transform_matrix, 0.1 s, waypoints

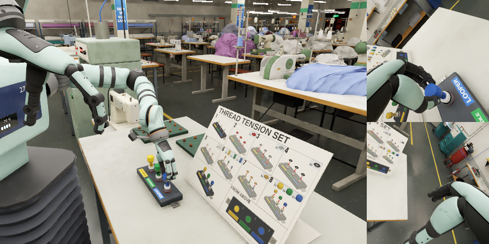R 468 -309 1224, 0 0 -100, 100 0 0, 81, tips 13 -10 103, 18 89 104, 3 90 105. L 503 89 880, 1 0 -100, -71 70 -1, 18, tips 12 -25 104, 21 -56 105, 5 -55 105. Base. Camera 664 -575 1336, -14 92 -37, 99 15 -1
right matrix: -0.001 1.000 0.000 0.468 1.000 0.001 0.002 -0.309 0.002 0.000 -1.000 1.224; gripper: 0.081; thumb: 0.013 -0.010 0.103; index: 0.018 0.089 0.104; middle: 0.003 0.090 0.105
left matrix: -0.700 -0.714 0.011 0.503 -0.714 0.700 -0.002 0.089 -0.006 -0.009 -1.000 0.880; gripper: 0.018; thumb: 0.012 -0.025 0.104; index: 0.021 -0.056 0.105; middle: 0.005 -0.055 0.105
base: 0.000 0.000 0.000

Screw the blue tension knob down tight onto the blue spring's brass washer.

right matrix: -0.001 1.000 -0.002 0.468 1.000 0.001 0.001 -0.309 0.001 -0.002 -1.000 1.225
left matrix: -0.977 -0.213 0.008 0.504 -0.213 0.977 -0.013 0.089 -0.005 -0.014 -1.000 0.881; gripper: 0.003; thumb: 0.015 -0.045 0.097; index: 0.019 -0.046 0.102; middle: 0.005 -0.044 0.101
base: 0.000 0.000 0.001
